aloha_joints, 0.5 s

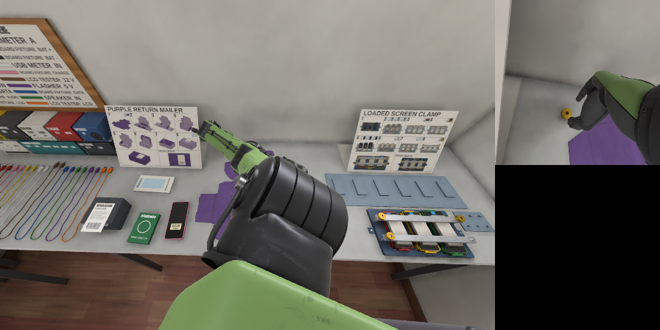R joints 23 40 46 -70 83, 430 -637 61, 0 0 -100, -17 -99 0, 25, tips 15 19 124, 15 74 125, 7 44 74, -10 40 66. Torso joints 818. Base. Head -68 53. Camera 77 -69 765, 23 -56 -79, -93 -37 0
[0.408, 0.706, 0.803, -1.230, 1.446, 0.26, 0.015, 0.019, 0.124, 0.015, 0.074, 0.125, 0.007, 0.044, 0.074, -0.010, 0.040, 0.066, 0.818, 0.000, 0.000, 0.000, -1.191, 0.918]

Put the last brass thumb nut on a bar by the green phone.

[0.410, 0.709, 0.810, -1.239, 1.443, 0.26, 0.015, 0.019, 0.124, 0.014, 0.075, 0.125, 0.007, 0.044, 0.073, -0.010, 0.040, 0.066, 0.770, 0.000, 0.000, 0.000, -1.188, 0.918]
